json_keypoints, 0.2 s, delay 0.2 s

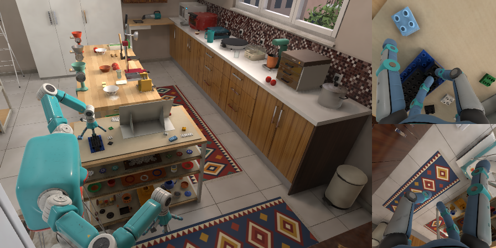R 483 -392 139, 1 1 -100, -8 100 1, 19, tips 0 -16 123, 92 0 112, 0 16 123, -96 0 109. L 216 590 52, -1 9 -100, -8 99 9, 9, tips 0 12 122, 87 0 116, 0 -10 121, -87 0 116. Base. Camera 310 -1068 1202, 31 77 -56, 94 -34 4
{"right": {"points": [482.2, -393.2, 259.0, 484.7, -411.8, 138.9, 481.8, -373.2, 139.1], "thumb": [0.0, -15.9, 123.3], "index": [92.0, 0.0, 112.2], "middle": [0.0, 16.2, 123.1], "ring": [-96.3, 0.0, 108.6]}, "left": {"points": [217.8, 579.0, 171.1, 215.2, 604.0, 52.9, 217.5, 575.5, 50.3], "thumb": [0.0, 12.1, 122.3], "index": [86.7, 0.0, 116.0], "middle": [0.0, -10.1, 121.4], "ring": [-86.7, 0.0, 116.0]}, "base": [0.0, 0.0, 0.000]}

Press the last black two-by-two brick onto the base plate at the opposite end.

{"right": {"points": [482.3, -393.2, 259.0, 484.8, -411.6, 138.9, 481.9, -373.2, 139.1], "thumb": [0.0, -16.2, 123.1], "index": [95.9, 0.0, 108.3], "middle": [0.0, 16.8, 123.7], "ring": [-95.6, 0.0, 109.1]}, "left": {"points": [217.6, 578.9, 158.0, 215.0, 602.1, 39.6, 217.1, 577.0, 37.4], "thumb": [0.0, 10.4, 121.0], "index": [86.5, 0.0, 116.2], "middle": [0.0, -7.4, 120.4], "ring": [-86.5, 0.0, 116.2]}, "base": [-0.1, 0.0, 0.000]}
